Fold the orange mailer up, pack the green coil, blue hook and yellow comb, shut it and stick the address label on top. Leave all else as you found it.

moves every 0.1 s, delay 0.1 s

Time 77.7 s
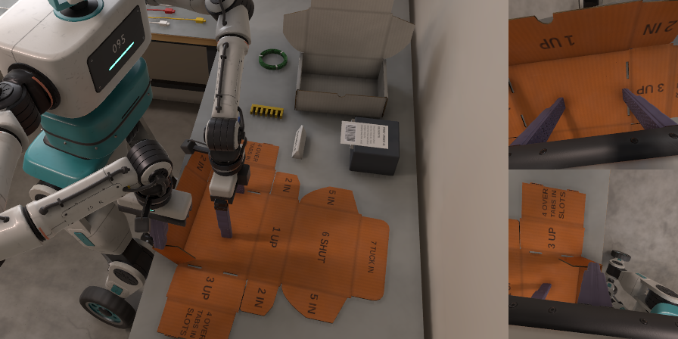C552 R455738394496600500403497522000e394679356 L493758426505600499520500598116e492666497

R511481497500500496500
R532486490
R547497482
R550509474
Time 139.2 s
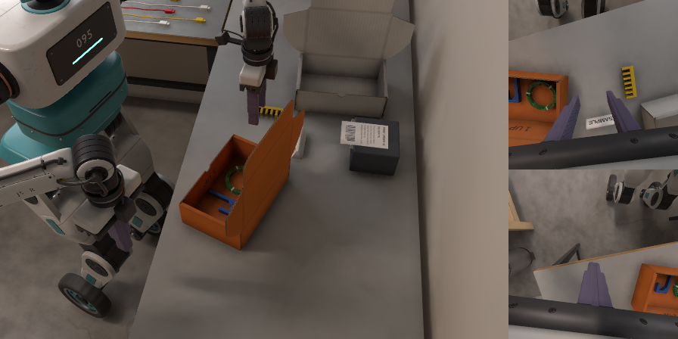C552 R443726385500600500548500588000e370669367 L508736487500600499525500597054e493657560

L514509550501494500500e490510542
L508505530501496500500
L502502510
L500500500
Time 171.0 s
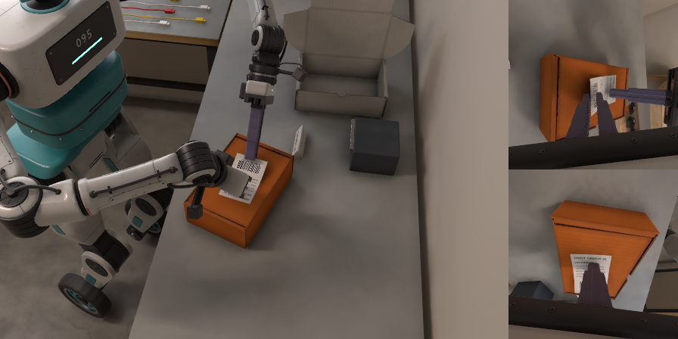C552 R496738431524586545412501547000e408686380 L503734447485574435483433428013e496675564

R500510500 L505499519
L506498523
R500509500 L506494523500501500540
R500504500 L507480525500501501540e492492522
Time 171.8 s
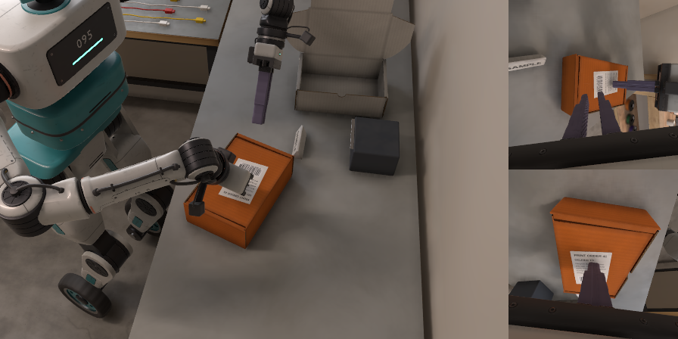C552 R498737436524586545412500547000e412685383 L508721470485574435483433428041e489673586

R503509508 L510479544e483499528
R500509500 L505487526
R499509499
R499504499
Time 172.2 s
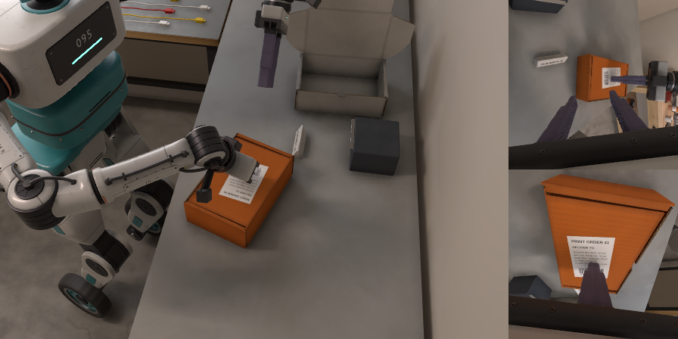C552 R500738440525586545412501547000e413686384 L511713485485574434483433428070e484672594

R500498502
R508497515e512493510
R515497528
R511503521
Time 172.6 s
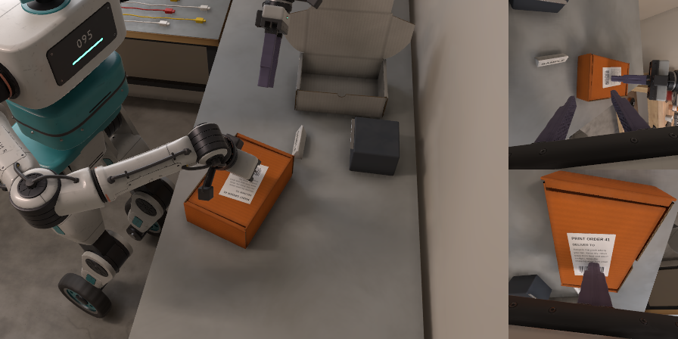C552 R502737445524586545412500547000e418684388 L512713485485574435483433428070e484672593

R503509507
R500509499
R500510499
R500510499499500501500
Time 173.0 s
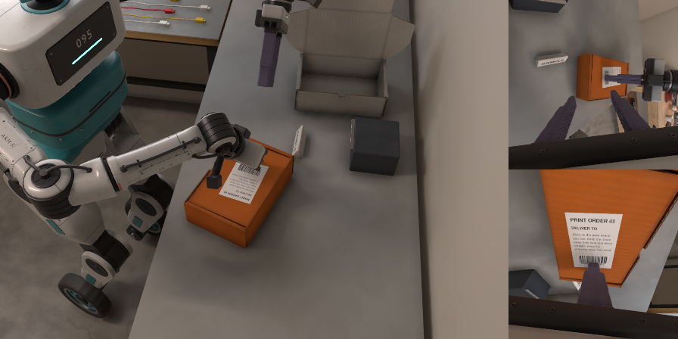C552 R504738449525586545412501547000e419685389 L511713485485574435483433428070e484672593

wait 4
L502501500
hold
L502501500
hold
hold
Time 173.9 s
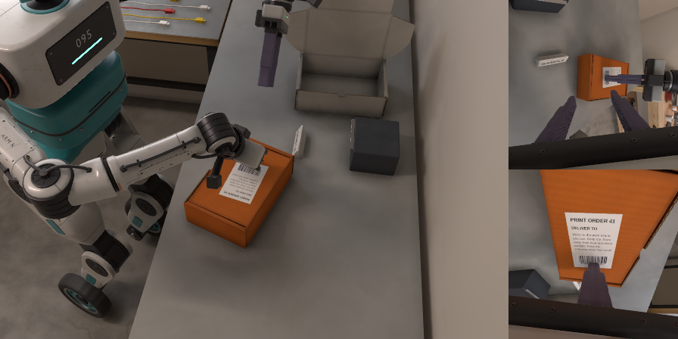C552 R504738449524586545412501547000e419685389 L512713485485574435483433428070e484672593

R490492490499500501540
R481475479499500501540
R474466471500500500540
R467471467500500500540e468488475
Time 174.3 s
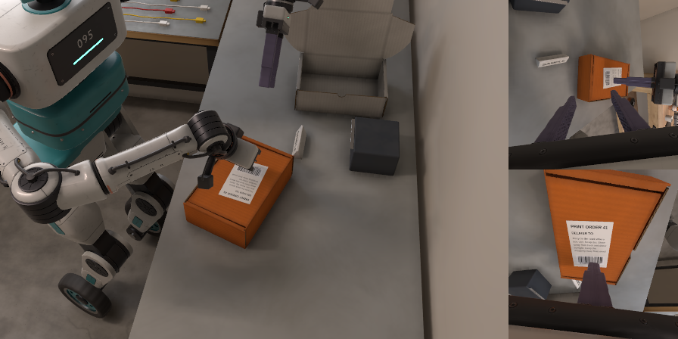C552 R497730441524587544412501547000e412682383 L512713485485574435483433428070e484673593

R466476465501500500540e463489475
R469478467501499501540
R480487480500499501540
R493495494500500500540
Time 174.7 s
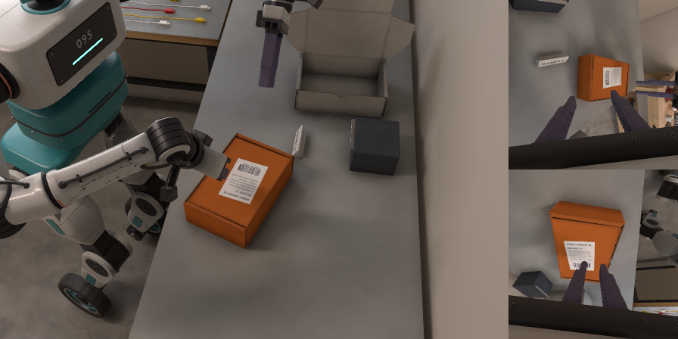C552 R484721428524586544412500547044e399678374 L512713485485574435483433428070e484673593

R499500500500500501526
hold
hold
hold
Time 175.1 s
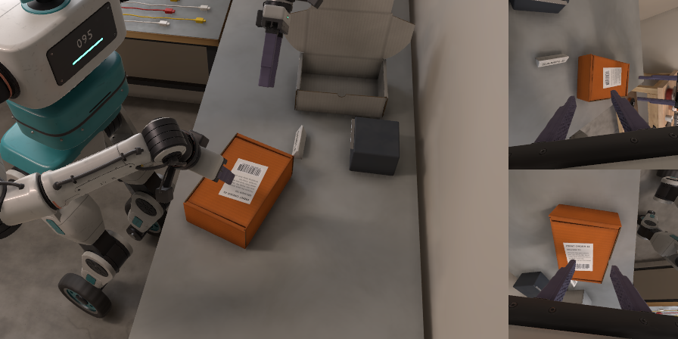C552 R484721428524587544412500547070e399678374 L512713485485574435483433428070e484673593

hold
hold
hold
hold
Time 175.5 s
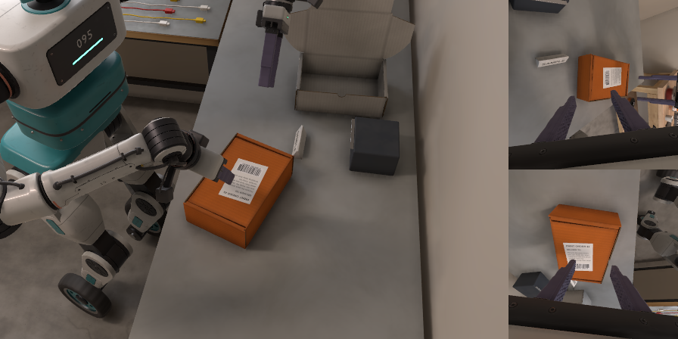C552 R484721428523587544412500547070e399678374 L512713485485574435483433428070e484673593

hold
hold
hold
hold
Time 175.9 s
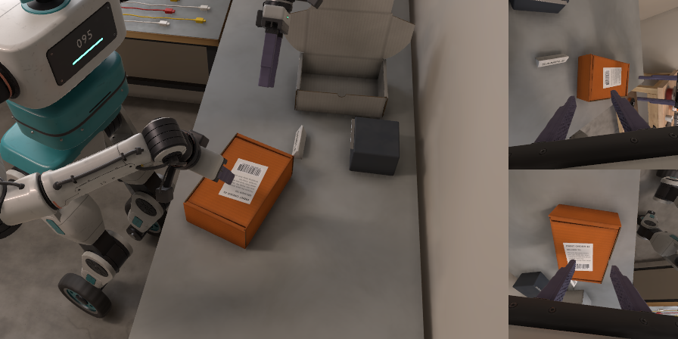C552 R484721428523587544412500547070e399678374 L512713485485574435483433428070e484673593

done
